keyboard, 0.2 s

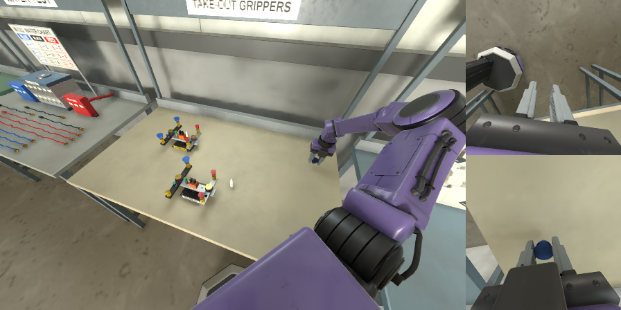R 416 610 504, 1 100 0, -94 1 34, 32. L -522 448 -32, 0 100 0, -72 0 70, 26. Base. Head -30 48. Camera 669, 0 75 66, 100 0 0

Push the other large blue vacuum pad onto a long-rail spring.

R> a44 r10 s12 x10
